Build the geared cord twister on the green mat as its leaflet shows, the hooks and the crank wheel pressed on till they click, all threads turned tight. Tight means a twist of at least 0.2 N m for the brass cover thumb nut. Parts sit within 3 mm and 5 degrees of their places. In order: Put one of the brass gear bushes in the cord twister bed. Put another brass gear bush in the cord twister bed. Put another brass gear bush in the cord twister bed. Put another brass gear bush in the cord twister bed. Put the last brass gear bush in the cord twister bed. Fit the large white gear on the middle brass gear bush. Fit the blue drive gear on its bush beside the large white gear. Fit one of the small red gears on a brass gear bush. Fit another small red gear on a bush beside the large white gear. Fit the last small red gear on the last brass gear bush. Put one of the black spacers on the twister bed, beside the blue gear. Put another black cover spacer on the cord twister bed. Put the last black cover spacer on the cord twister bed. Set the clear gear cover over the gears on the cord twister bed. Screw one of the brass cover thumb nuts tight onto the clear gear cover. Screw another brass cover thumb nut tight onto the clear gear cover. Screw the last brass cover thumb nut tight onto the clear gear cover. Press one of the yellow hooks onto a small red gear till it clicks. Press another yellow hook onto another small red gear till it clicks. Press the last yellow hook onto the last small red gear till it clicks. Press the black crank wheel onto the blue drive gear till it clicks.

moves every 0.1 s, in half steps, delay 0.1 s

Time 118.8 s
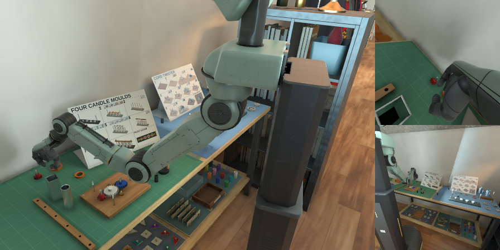C529 R352689488501600500407501536013t522534629i523579631m508552590r487548580e459658454

R443514525501502504500
R450518523
R462524516
R479532508501502502500
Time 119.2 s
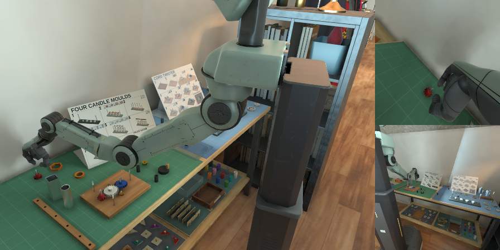C529 R339692494501600500407501537013t522534629i523579631m508552590r487548580e449644459

R491526504
hold
R500502500
hold
